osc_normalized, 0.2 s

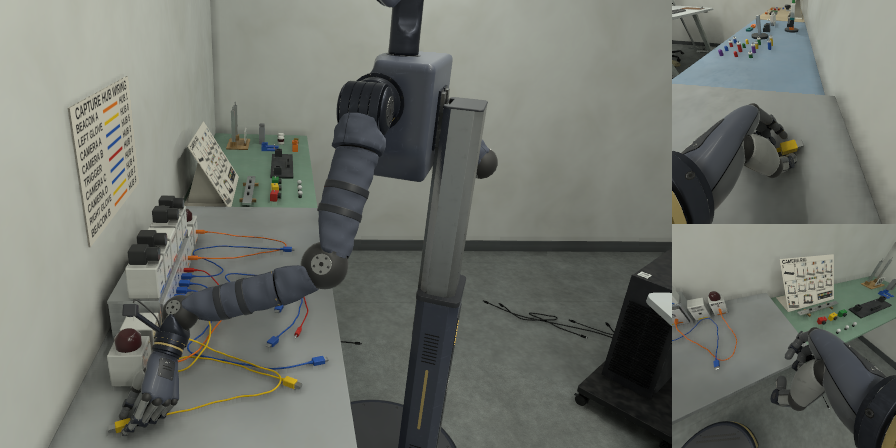R 264 -371 241, 19 49 -85, 93 -36 0, 17, tips 17 24 106, 17 69 108, 6 43 74, -10 40 66, -21 39 60. L 370 673 17, 43 44 -79, 71 -70 0, 15, tips 15 -26 124, 15 -68 126, 7 -43 74, -9 -40 66, -21 -39 59. Base. Camera -223 1288 776, 28 -87 -40, -94 -33 5

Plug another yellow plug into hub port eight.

[0.000, 0.000, 0.000, 0.000, 0.000, 0.000, 0.64, 0.000, 0.000, 0.000, 0.000, 0.000, 0.000, 0.000, 0.000, 0.000, 0.000, 0.000, 0.000, 0.000, 0.000, 0.000, 0.001, 0.002, -0.025, 0.000, 0.000, 0.000, 0.69, 0.000, 0.000, 0.000, 0.000, 0.000, 0.000, 0.000, 0.000, 0.000, 0.000, 0.000, 0.000, 0.000, 0.000, 0.000, 0.000, 0.000, 0.000]
